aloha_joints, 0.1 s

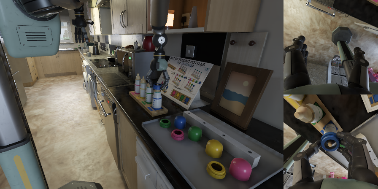R joints 106 38 -125 98 -64 9 -160, 543 -249 1079, 0 0 -100, 62 -79 0, 50, tips 0 -35 144, 23 23 147, 0 33 146, -23 22 146. L joints 158 61 -134 136 -84 32 -116, 365 319 1299, 0 1 -100, 0 -100 -1, 126, tips 0 76 145, 23 -74 147, 0 -74 147, -23 -74 147. Torso joints 929. Base. Camera -18 -794 1331, 59 72 -37, 77 -63 0
[2.756, 1.072, -2.342, 2.367, -1.465, 0.562, -2.027, 1.00, 0.000, 0.076, 0.145, 0.023, -0.074, 0.147, 0.000, -0.074, 0.147, -0.023, -0.074, 0.147, 1.856, 0.665, -2.186, 1.711, -1.108, 0.165, -2.793, 0.40, 0.000, -0.035, 0.144, 0.023, 0.023, 0.147, 0.000, 0.033, 0.146, -0.023, 0.022, 0.146, 0.929, 0.000, 0.000, 0.000]

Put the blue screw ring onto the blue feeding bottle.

[2.756, 1.072, -2.342, 2.368, -1.466, 0.563, -2.027, 1.00, 0.000, 0.076, 0.145, 0.023, -0.074, 0.147, 0.000, -0.074, 0.147, -0.023, -0.074, 0.147, 1.837, 0.663, -2.189, 1.703, -1.093, 0.150, -2.796, 0.28, 0.000, -0.007, 0.137, 0.023, 0.009, 0.142, 0.000, 0.017, 0.143, -0.023, 0.007, 0.142, 0.929, 0.000, 0.000, 0.000]
